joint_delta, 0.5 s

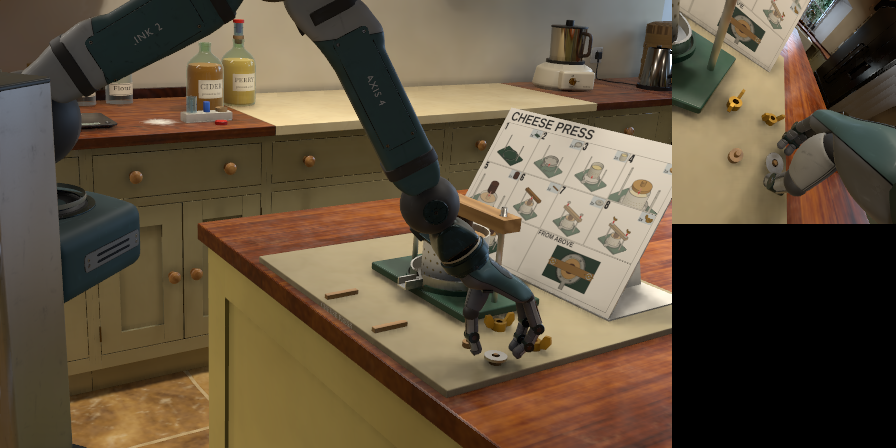R joints 65 49 102 -8 0, 324 -540 39, 0 0 -100, 42 -91 0, 40, tips 15 19 124, 21 74 125, 4 75 126. Torso joints 780. Base. Camera -727 -639 530, 91 29 -30, 32 -95 4

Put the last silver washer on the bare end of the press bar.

R500517493489500485t500507500i500492500m500491500 B500500500
